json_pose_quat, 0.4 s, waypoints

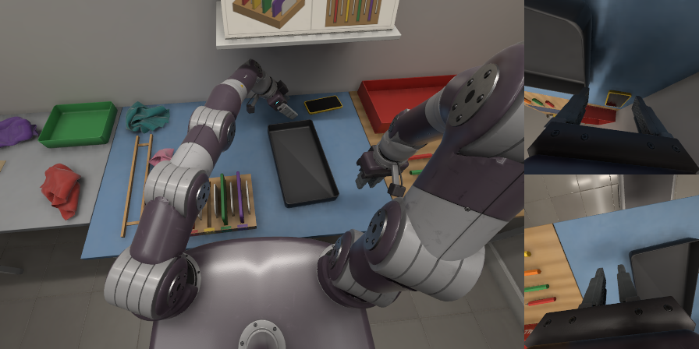R 293 -305 921, 1 0 -100, -6 100 0, 23. L 646 -136 867, 15 -63 -77, 98 22 1, 77. Base. Head -3 60. Camera 10 -4 1487, 49 -3 -87, -5 -100 0
{"right": {"position": [0.293, -0.305, 0.921], "rotation": [0.006, -0.031, 0.999, 0.001], "gripper": 0.023}, "left": {"position": [0.646, -0.136, 0.867], "rotation": [0.271, 0.589, 0.732, -0.209], "gripper": 0.077}, "base": [0.000, 0.000, 0.000], "head": [-0.051, 1.051]}

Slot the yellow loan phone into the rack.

{"right": {"position": [0.292, -0.306, 0.921]}, "left": {"position": [0.645, -0.137, 0.867]}, "base": [0.013, -0.026, 0.000], "head": [-0.053, 1.048]}
